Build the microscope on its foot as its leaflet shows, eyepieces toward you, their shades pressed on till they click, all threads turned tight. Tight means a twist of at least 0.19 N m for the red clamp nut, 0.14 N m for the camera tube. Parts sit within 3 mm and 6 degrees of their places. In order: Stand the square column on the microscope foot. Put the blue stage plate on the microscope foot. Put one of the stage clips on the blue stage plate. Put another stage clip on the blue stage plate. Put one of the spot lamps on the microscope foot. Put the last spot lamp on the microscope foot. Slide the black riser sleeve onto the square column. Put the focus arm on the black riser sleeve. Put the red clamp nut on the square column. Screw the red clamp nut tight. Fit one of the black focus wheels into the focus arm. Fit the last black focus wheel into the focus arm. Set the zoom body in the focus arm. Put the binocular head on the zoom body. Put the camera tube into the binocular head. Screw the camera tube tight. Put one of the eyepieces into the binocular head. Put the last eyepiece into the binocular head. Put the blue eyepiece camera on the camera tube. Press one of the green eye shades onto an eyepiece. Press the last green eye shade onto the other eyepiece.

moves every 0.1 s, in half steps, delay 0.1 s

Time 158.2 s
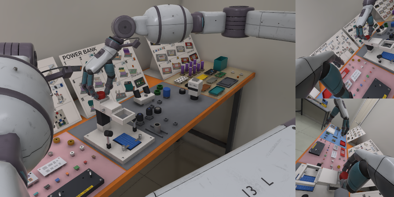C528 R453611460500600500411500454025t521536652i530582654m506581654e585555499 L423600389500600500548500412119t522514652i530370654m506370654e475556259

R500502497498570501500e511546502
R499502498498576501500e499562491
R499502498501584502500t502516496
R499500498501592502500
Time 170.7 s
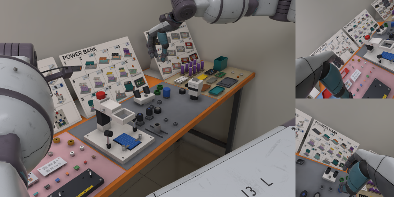C528 R511595517499600499445500584043t521526653i530590654m506590655e639545518 L423600389500600500548500412119t522514652i530370654m506370654e475556259

R588500592500550497500e548498502
R589504594500552497500e550498501
R590516591499552496500e540504501
R581522585500548497500e539504499
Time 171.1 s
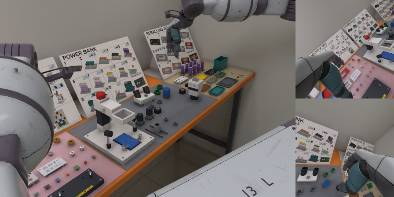C528 R530595535499600499479501598043t521526653i530590654m506590655e650545518 L423600389500600500548500412119t522514652i530370654m506370654e475556259

R561568562500536497500e522524499
R535596539500522497500e512534499
R516626516500510497500e502546499
R503628505e496546498
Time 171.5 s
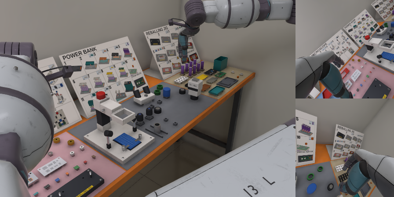C528 R541613546500600499502501600043t521526653i530590654m506590655e656551518 L423600389500600500548500412119t522514652i530370654m506370654e475556259

R498620501502500499500e490544497
R499614498e488544497
R499598498e488538497
R502580499e490530497
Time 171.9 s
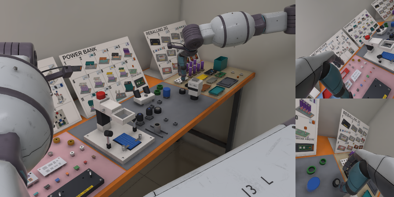C528 R541634546501600499502501600043t521526653i530590654m506590655e655558517 L423600389500600500548500412119t522514652i530370654m506370654e475556259

R500554500
R499536498
R502520499
hold
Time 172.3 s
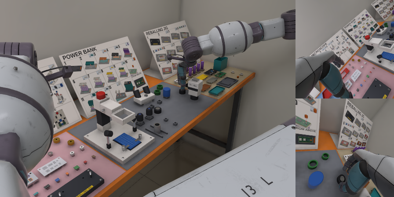C528 R541645546501600499502501600043t521526653i530590654m506590655e653563517 L423600389500600500548500412119t522514652i530370654m506370654e475556259

hold
hold
R500516500
R498530501
R500538500
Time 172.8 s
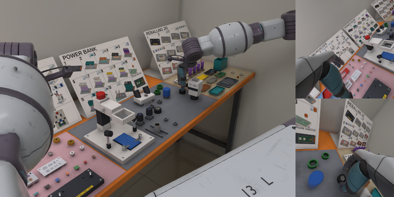C528 R541647546501600499502501600043t521526653i530590654m506590655e653565517 L423600389500600500548500412119t522514652i530370654m506370654e475556259

R500530500
R500516500
R500504500
hold
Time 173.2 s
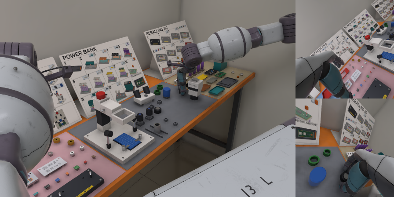C528 R541652546501600499502501600043t521526653i530590654m506590655e652567516 L423600389500600500548500412119t522514652i530370654m506370654e475556259

Rt500502500i500499500m500497500
Rt500506500i500495500m500494500
Rt500509500i500492500m500491500
Rt500511500i500490500m500490500
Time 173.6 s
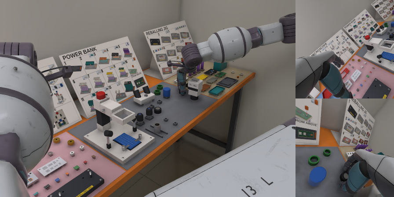C528 R541652546501600499502501600036t521530653i530587655m506586655e652567516 L423600389500600500548500412119t522514652i530370654m506370654e475556259

Rt500504500m500494500
Rt500500499i500499500m500498499
Rt501509497i500495498m500496498
Rt502520494i500490497m500494497
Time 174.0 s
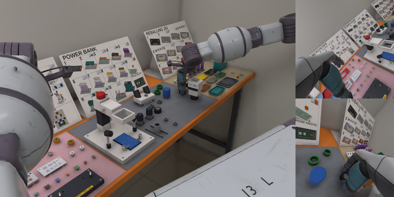C528 R541652546501600499502501600027t521533653i530581655m506580655e652567516 L423600389500600500548500412119t522514652i530370654m506370654e475556259

Rt503527492i500485495m500491496
hold
Rt502524493m501491497
Rt501518495i499489497m501493498
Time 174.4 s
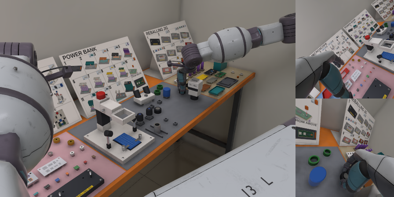C528 R541652546501600499502501600023t522536653i531580654m505580654e652567516 L423600389500600500548500412119t522514652i530370654m506370654e475556259

Rt500516496i499490497
R500498500
R500484500
R499464498e502480503
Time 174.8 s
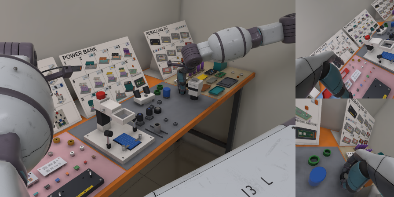C528 R541652546501600499502501600024t522535653i530580654m506580655e652567516 L423600389500600500548500412119t522514652i530370654m506370654e475556259

R494438495497500502500e503468505
R487422485492502506500
R466432460480504514500t501518495
R446452435467504523500
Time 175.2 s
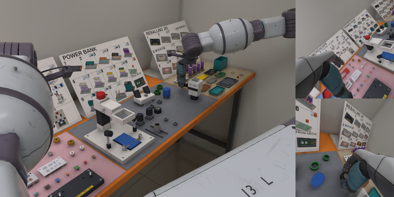C528 R539639544497600496503505600024t522535653i530580654m506580655e654562517 L423600389500600500548500412119t522514652i530370654m506370654e475556259

R433472420460504526500t501517495e490504500
R429480418458504530500t501520494i499489497e487506499
R426484418456504531500t501522493i499487496m501491496
R429486418456504531500t501524492i499485495
